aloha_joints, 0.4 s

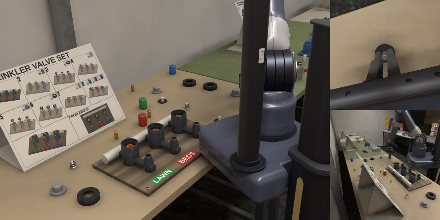R joints 29 45 110 0 25 -56, 366 -171 17, 0 0 -100, -45 89 0, 11. Torso joints 541. Base. Camera -694 640 646, 82 -36 -44, -42 -91 -5
[0.511, 0.777, 1.925, 0.007, 0.440, -0.983, 0.10, 0.541, 0.000, 0.000, 0.000]

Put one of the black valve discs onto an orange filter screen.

[0.508, 0.745, 1.930, 0.006, 0.466, -0.979, 0.05, 0.541, 0.000, 0.000, 0.000]
